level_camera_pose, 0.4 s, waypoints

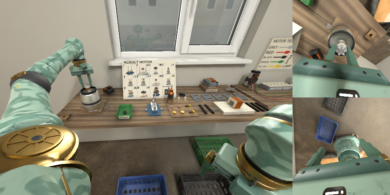R 199 331 94, 1 100 1, 64 0 -76, 110. L -367 280 594, -1 100 0, -90 -1 -44, 33. Base. Head 50 32. Camera 454, 0 53 85, 100 0 0
R550583273501600501564500424110 L408570399499600500410499456033 B500500500 E500500

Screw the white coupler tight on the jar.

L409570399498600499400498508000
